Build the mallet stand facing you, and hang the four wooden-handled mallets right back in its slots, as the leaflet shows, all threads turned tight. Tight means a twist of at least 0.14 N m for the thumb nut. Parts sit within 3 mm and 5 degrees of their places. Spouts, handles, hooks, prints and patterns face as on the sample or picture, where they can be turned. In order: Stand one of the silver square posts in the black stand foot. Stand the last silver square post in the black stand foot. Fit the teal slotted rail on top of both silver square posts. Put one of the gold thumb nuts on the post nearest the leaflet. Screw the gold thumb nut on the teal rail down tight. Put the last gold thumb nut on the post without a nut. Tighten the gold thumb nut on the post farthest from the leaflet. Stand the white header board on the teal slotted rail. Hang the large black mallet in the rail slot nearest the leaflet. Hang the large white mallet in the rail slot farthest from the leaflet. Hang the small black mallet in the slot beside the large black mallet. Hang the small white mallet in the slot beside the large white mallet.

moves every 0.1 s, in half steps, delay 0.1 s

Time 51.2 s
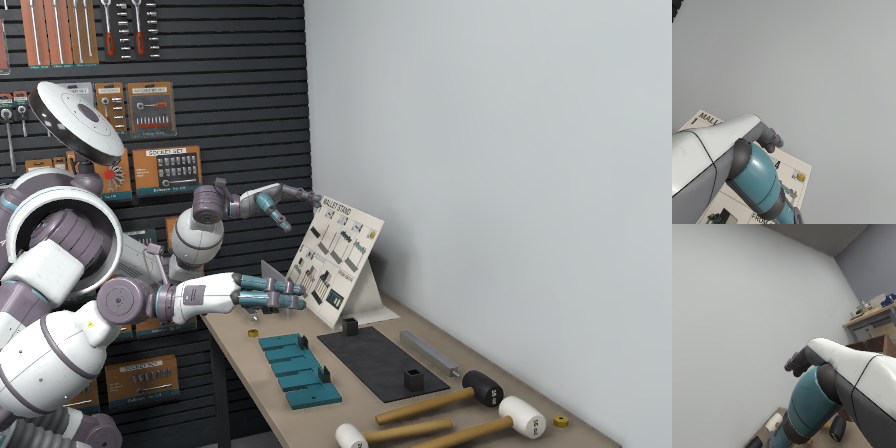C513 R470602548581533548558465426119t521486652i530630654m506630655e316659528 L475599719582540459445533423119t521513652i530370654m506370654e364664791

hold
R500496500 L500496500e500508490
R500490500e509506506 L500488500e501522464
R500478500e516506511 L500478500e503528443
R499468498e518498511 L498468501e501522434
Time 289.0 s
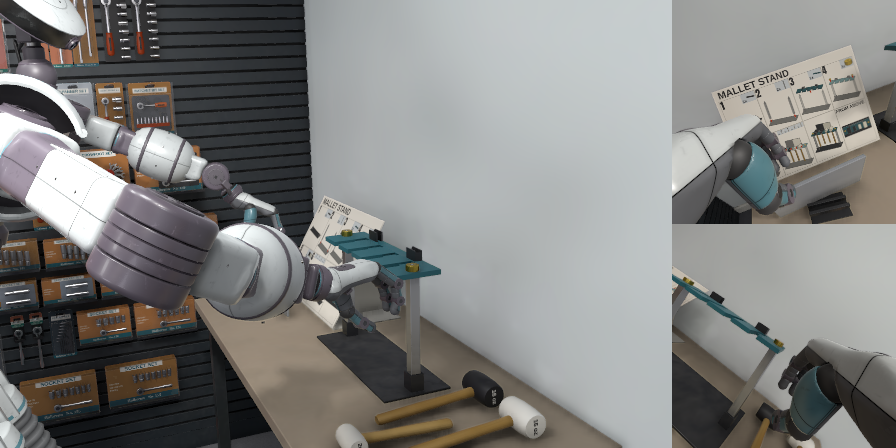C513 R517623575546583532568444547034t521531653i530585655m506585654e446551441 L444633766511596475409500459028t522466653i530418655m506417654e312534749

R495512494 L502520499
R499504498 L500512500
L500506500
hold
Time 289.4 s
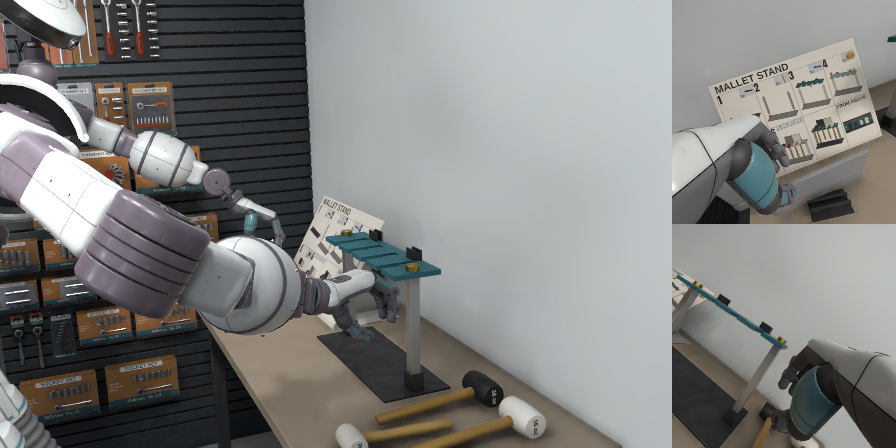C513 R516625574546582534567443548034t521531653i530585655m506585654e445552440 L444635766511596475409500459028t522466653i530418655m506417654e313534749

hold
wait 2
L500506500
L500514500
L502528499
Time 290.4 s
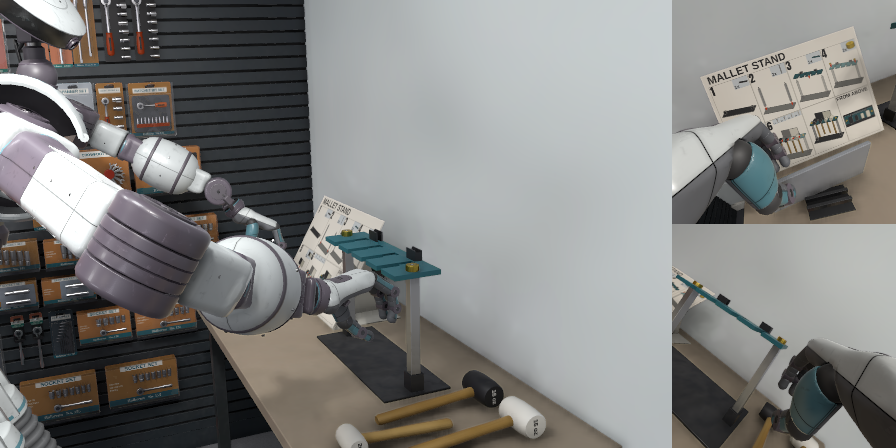C513 R516625574546582534567443548034t521531653i530585655m506585654e445552440 L445645766511596475409500459028t522466653i530418655m506417654e318536750

L500526500500500500500e517500503
L500516500
L500508500
hold
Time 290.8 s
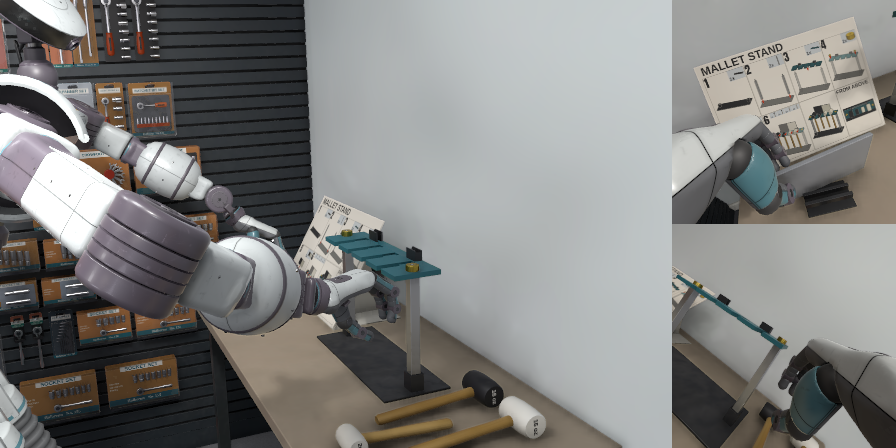C513 R516625574546582534567443548034t521531653i530585655m506585654e445552440 L445649766511596475409500459028t522466653i530418655m506417654e320537750

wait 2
Lt500497500i500503500m500503500
Lt500495500i500505500m500504500
Lm500504500
Lt500496500i500505500m500504500
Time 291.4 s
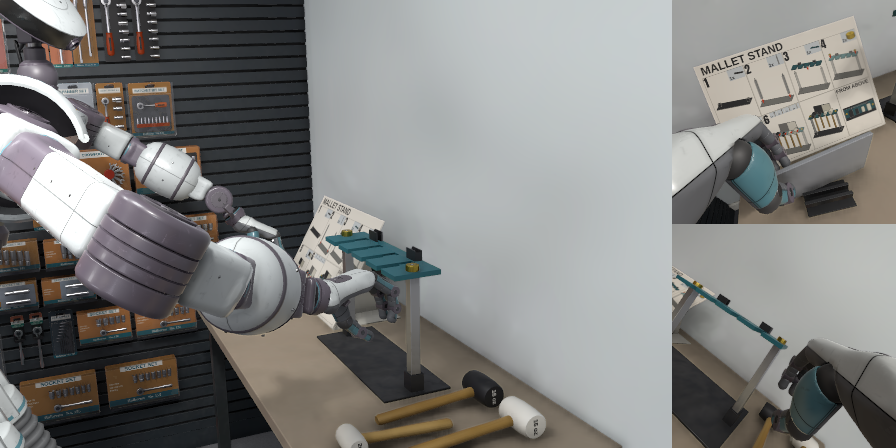C513 R516625574546582534567443548034t521531653i530585655m506585654e445552440 L445649766511596475409500459022t522463653i530421655m506420654e320537750

Lt500497500i500505500m500504500
Lt500497500i500505500m500504500
Lt499497500i500505500m500504500
Lt499497500i500505500m500504500
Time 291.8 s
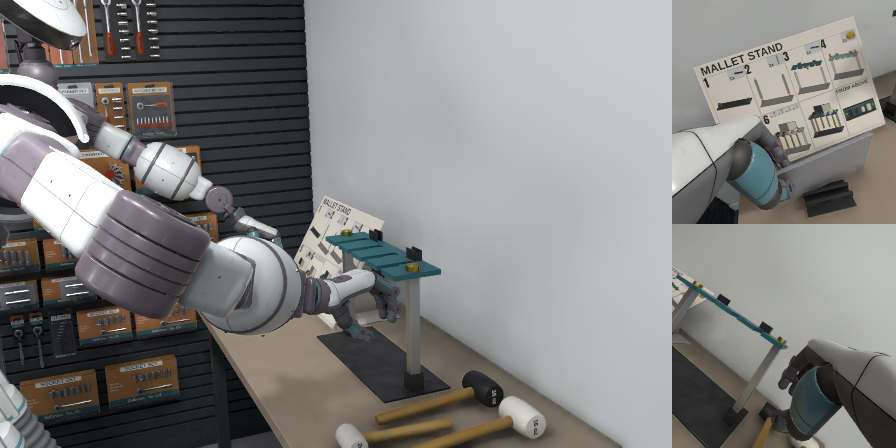C513 R516625574546582534567443548034t521531653i530585655m506585654e445552440 L445648766511596475409500459013t522459653i530427655m506425654e320536750

Lt500496500i500505500m500504500
Lt500496500i500506500m500505500
Lt500499500i500504500m500505500
Lt500501500i500500499m500505500
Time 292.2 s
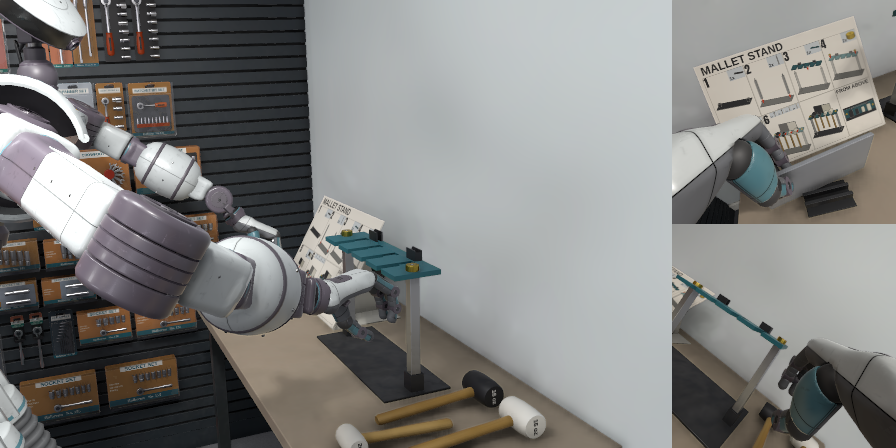C513 R516625574546582534567443548034t521531653i530585655m506585654e445552440 L445648766511596475409500459006t521457653i530431655m506429654e320536750

L500502500t501495498i500505498m500501499
Lt502482495i500511496m500503498
Lt503472490i499519493m500505497
Lt503470488i499521491m501507496
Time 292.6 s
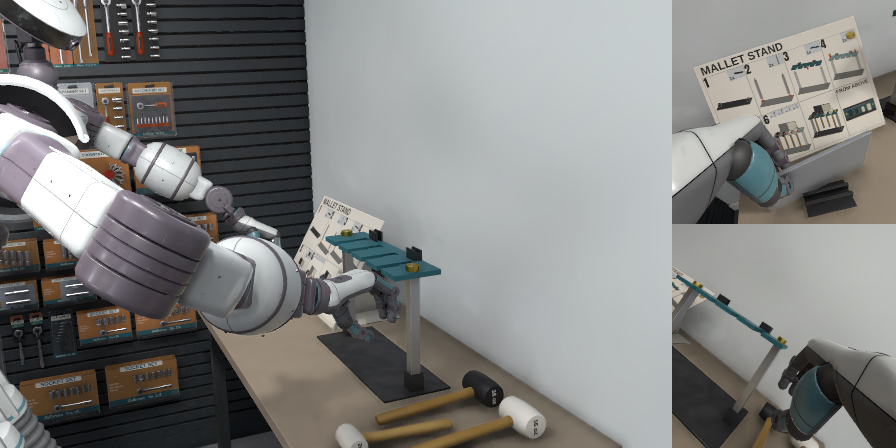C513 R516625574546582534567443548034t521531653i530585655m506585654e445552440 L445649766511596475409500459003t522456653i530433655m506432654e320537750

Lm501509496
hold
Lt503472489
hold
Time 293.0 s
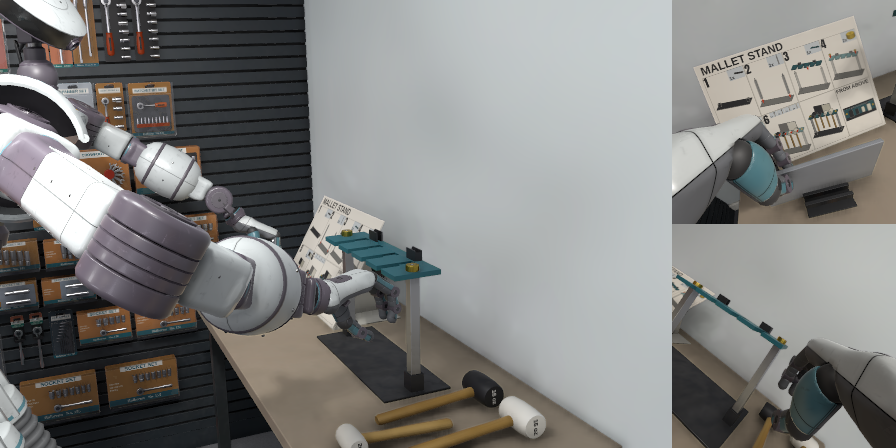C513 R516625574546582534567443548034t521531653i530585655m506585654e445552440 L445649766511596475409500459002t522455653i533434655m506431654e320537750

hold
L500496500
L500490500
L500480500
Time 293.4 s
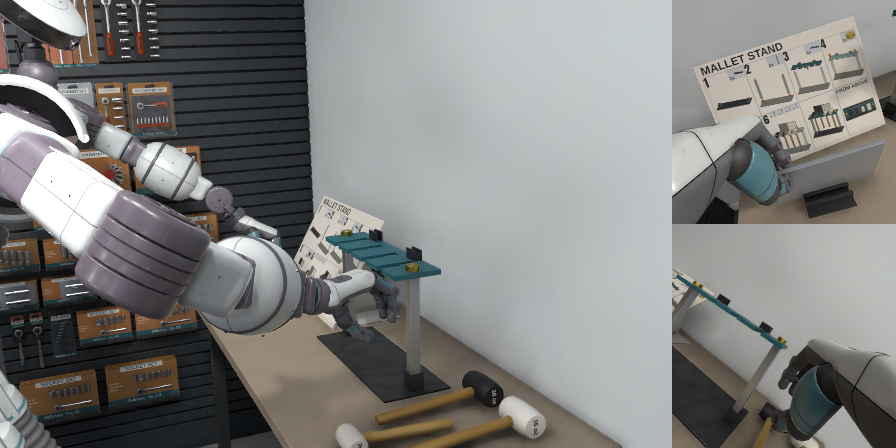C513 R516625574546582534567443548034t521531653i530585655m506585654e445552440 L445648766511596475409500459002t522455653i533434655m506431654e320536750

L500470500
L499454498
L499442496498502501500
L501432484498506501500t504471488m500510495
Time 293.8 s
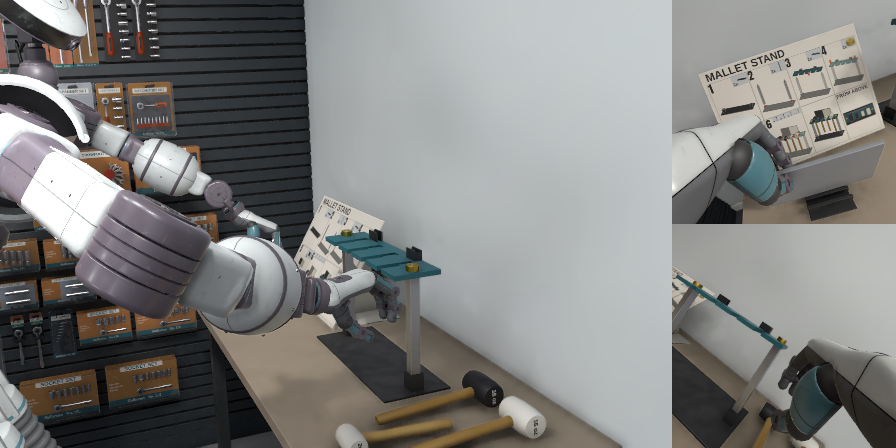C513 R516625574546582534567443548034t521531653i530585655m506585654e445552440 L445641766511596475409500459002t522455653i533434655m506431654e316535749

R498500501i500498500m500499500 L503428468500512500500
R496494505499496498500t500504500i500495500m500496500 L508432440500522500500
R494484512495492496500 L510436420500530500500
R488470521488488494500i500495500m500495500 L515444402498538501500e503488500
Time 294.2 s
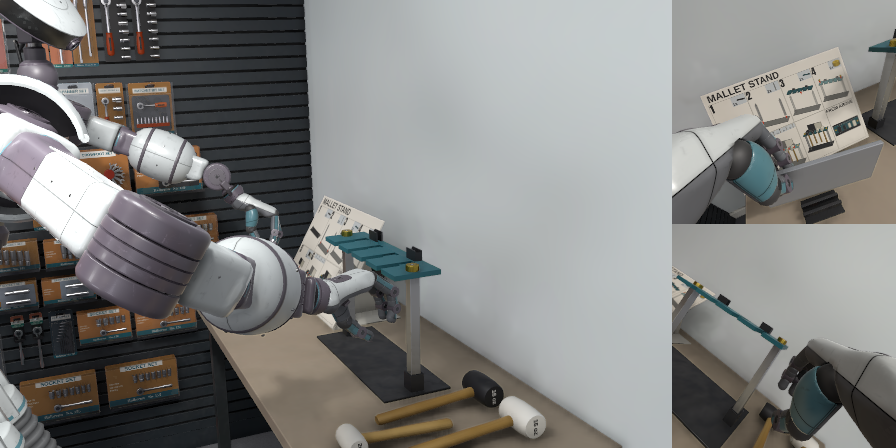C513 R515624575546582534566443549030t521533653i530582655m506583654e445552440 L445628757508596475405500469002t522455653i533434655m506431654e311533749

R482458533482482493500t500503500 L519448394498540501500e514488502
R475444543478476491500 L522450389497542500500e524484505
R469440548476472491500t500502500i500497500 L523454391497542500500t505471488i496520490e536490505
R462436550476470491500t501510498i500492498m500496499 L528454390498542501500
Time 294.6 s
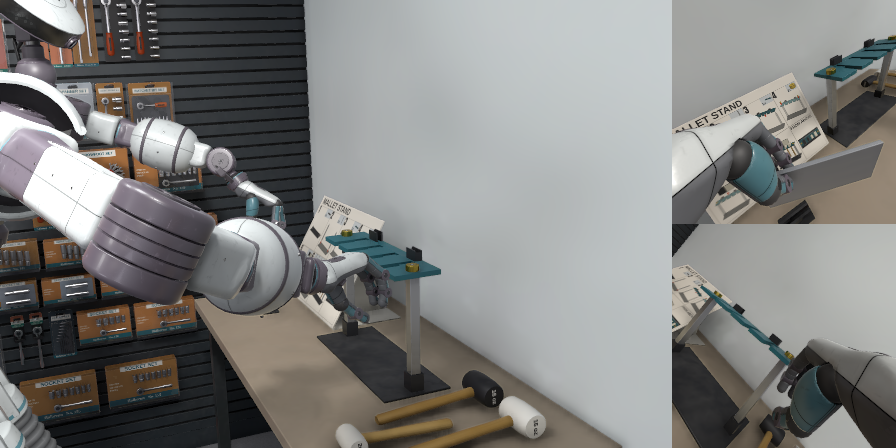C513 R512615582547583530555446564023t522536653i530579655m506579654e449547442 L449618736501596474400500496002t522455653i533434655m506431654e315531749

R462430550476468491500t500501500i500501500m500499500 L532452389498542501500
R458438551474468492500t500504499i500499499m500498499 L534458388498542501500
R458436554476468491500t499496501i500505501m500502501e538446531 L538456390498542501500e574484505
R454434559477468492500 L542454392498542501500e587480503
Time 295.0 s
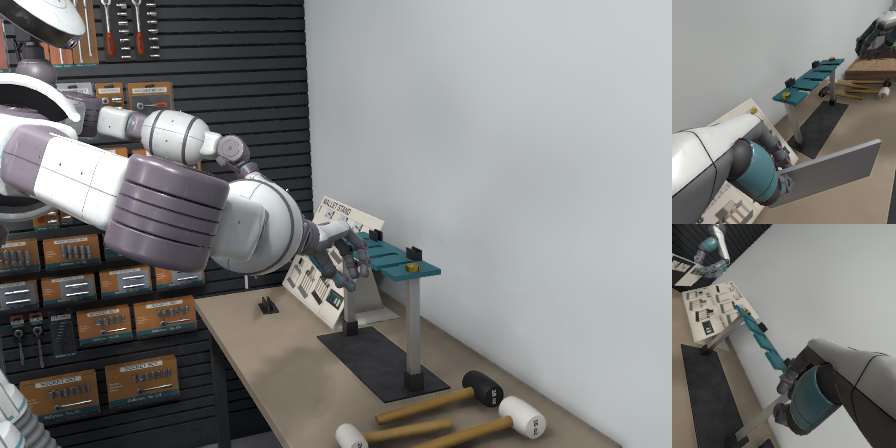C513 R504602592547585525536456582016t522540652i530576654m506577654e455538447 L455608714493597475403500525002t521455653i532434655m505431654e327529750

R454434559477468492500 L544454395497542500500e592480499
R450434564475468493500 L547456395497542500500e601484495
R451432569477466492500 L551454398498540501500e606482491
R448434574478466494500 L553458396498540501500e614484485
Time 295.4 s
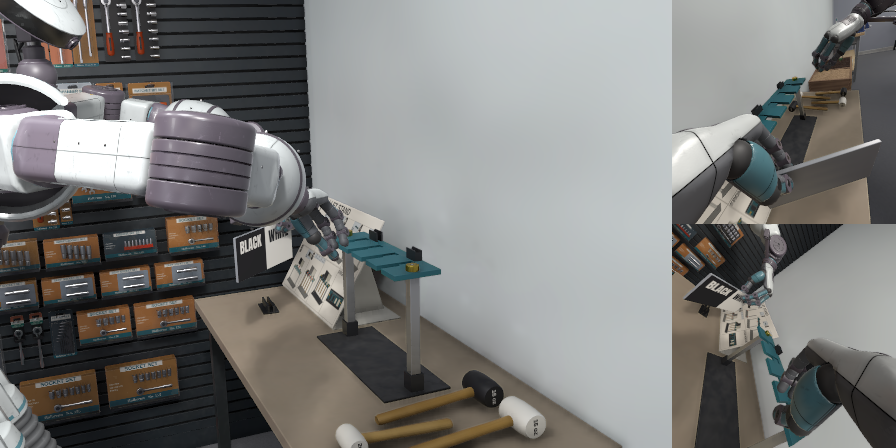C513 R494589604547586521514469594021t521538653i530579655m506579655e465523458 L463599693486597478414500552002t521455653i532434655m505431654e346525750

R450432577478468494500 L555454400498540501500e615486480
R451430581480468493500 L559450402498542501500e619484472
R451434586481468494500 L559454404498542501500e623486464
R455434588481470494500 L560452406498540501500e622486457
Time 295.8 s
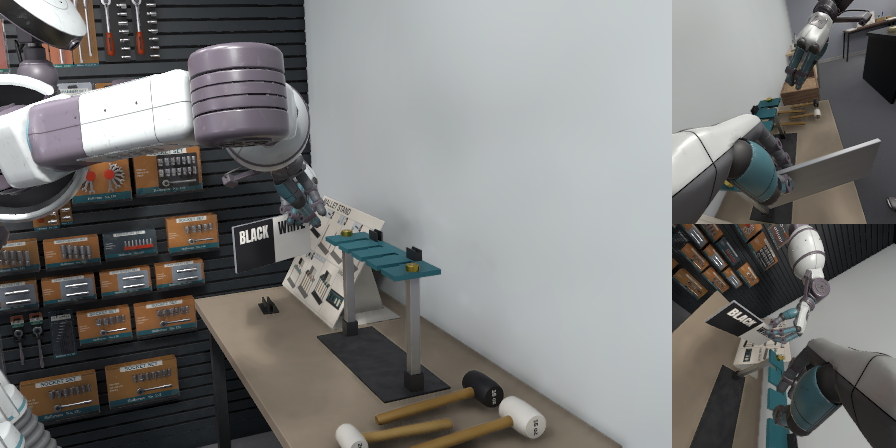C513 R485577618547586519493482598021t521537653i530579655m506579655e472509471 L473591676481596482430499571002t521455653i532434655m505431654e364522746

R458436588484472495500 L562450409498538501500t506471488i497521491e620486451
R460444584486474495500 L558452417498536501500e611488448
R466454575488476497500 L550458430499532498500e595488450
R477474559490482497500 L536468451499522498500
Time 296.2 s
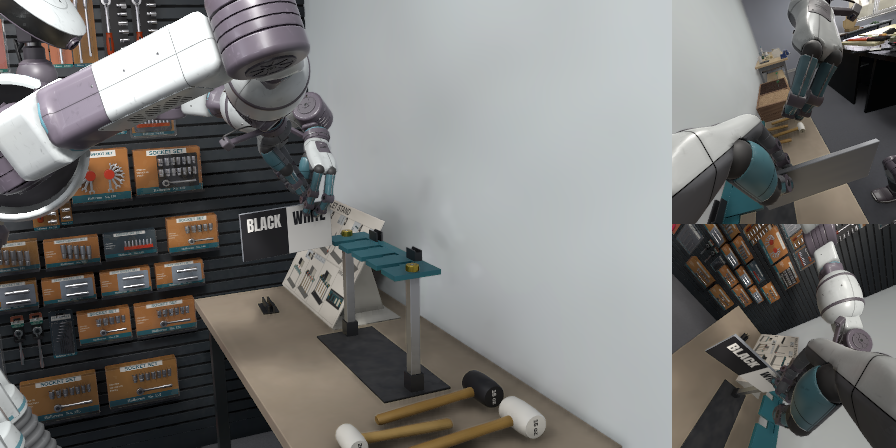C513 R476564637547587518472495596021t521537653i530579655m506579655e475484497 L486581656475596488454499589001t521455653i531434655m505432654e392519734

R487496540493488498500 L522482469500514500500
R495516521 L509492486
R500520507
R503522500
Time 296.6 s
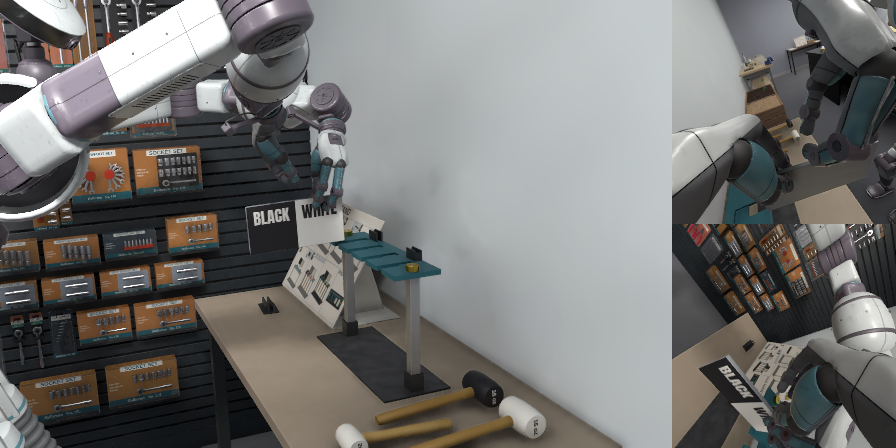C513 R474563645547587518465500594021t521537653i530579655m506579655e477482504 L490577650475596490463500593001t521455653i531434655m505432654e398518731

R502514499
hold
hold
hold
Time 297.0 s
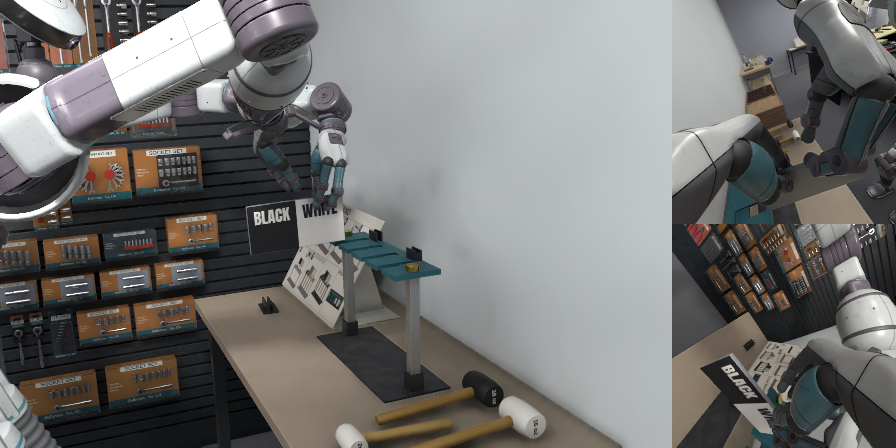C513 R474566644547587518465500594021t521537653i530579655m506579655e478483504 L490577650475596490462500593001t521455653i531434655m505432654e397518731

hold
hold
R500506500500502500500
R500512500
R498524501500506500500
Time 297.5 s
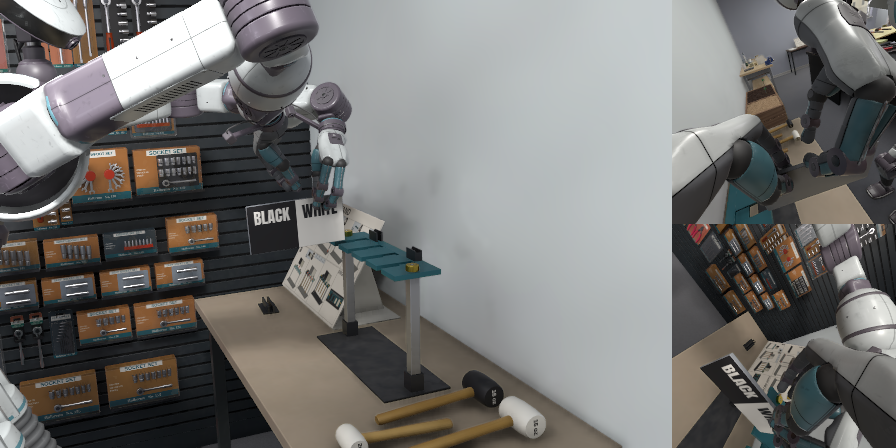C513 R474566644547587518465500594021t521537653i530579655m506579655e478484504 L490577650475596490462500593001t521455653i531434655m505432654e397518731

R498534504502506499500
R498544504502506499500
R500544503
R500538500
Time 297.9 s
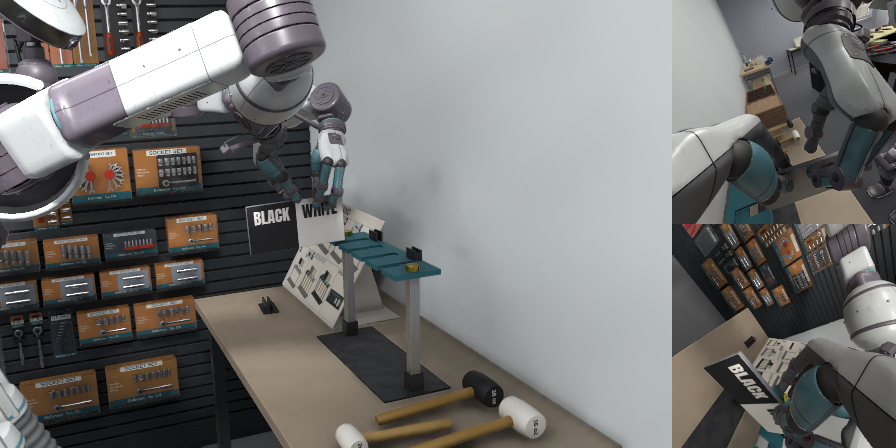C513 R474573645548586516469499595021t521537653i530579655m506579655e480489506 L490577650475596490462500593001t521455653i531434655m505432654e397519731

R499530498e506516505
R499520498e504508502
R498510501
hold
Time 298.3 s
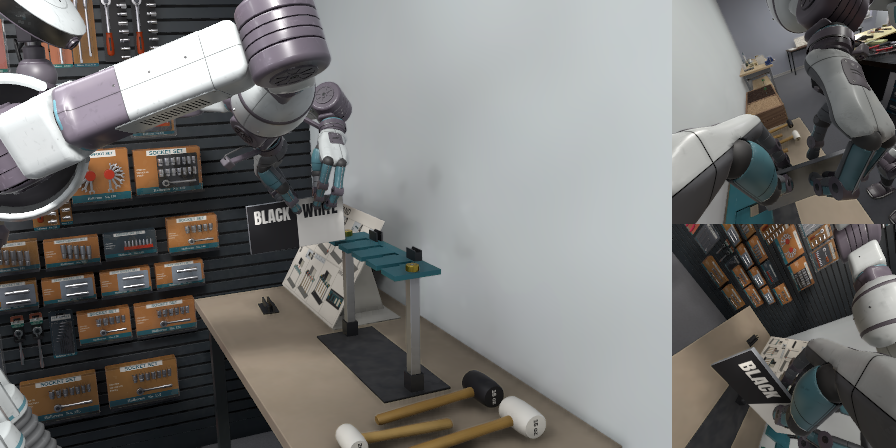C513 R474579645548586516469499595021t521537653i530579655m506579655e482494507 L490577650475596490462500593001t521455653i531434655m505432654e397519731

hold
hold
Rt500501500i500499500m500498500
Rt500504500i500495500m500495500
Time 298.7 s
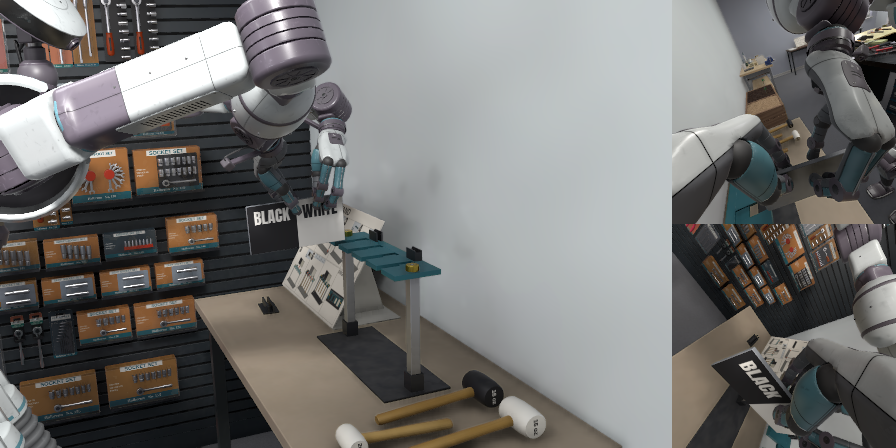C513 R474579645548586516469499595021t521538653i530579655m506579655e482494508 L490577650475596490462500593001t521455653i531434655m505432654e397519731

Rm500495500
Rt500504500i500495500m500494500
Rt500503500i500495500m500494500 Lt507471488i498522490
Rt500503500i500495500m500494500
